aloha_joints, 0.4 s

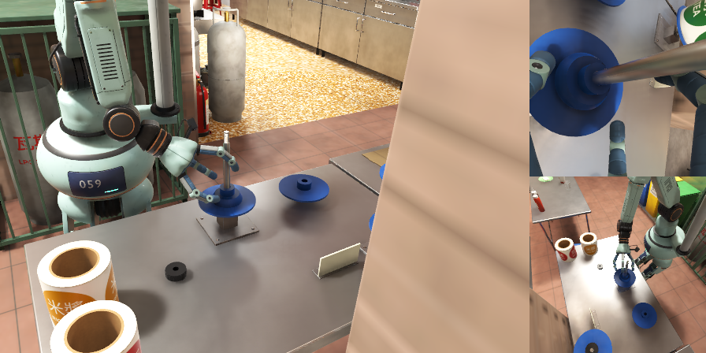R joints -17 24 137 107 47 -101, 326 294 145, 13 79 -60, 94 10 33, 93, tips 0 -71 147, 41 23 148, -40 22 148. Torso joints 279. Camera 1162 130 659, -82 27 -51, 29 96 4
[-0.291, 0.411, 2.398, 1.869, 0.817, -1.767, 0.65, 0.000, -0.071, 0.147, 0.041, 0.023, 0.148, -0.040, 0.022, 0.148, 0.279]

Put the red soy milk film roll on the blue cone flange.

[-0.147, 0.275, 2.383, 1.644, 0.719, -1.496, 0.74, 0.000, -0.064, 0.147, 0.050, 0.029, 0.146, -0.050, 0.029, 0.146, 0.279]
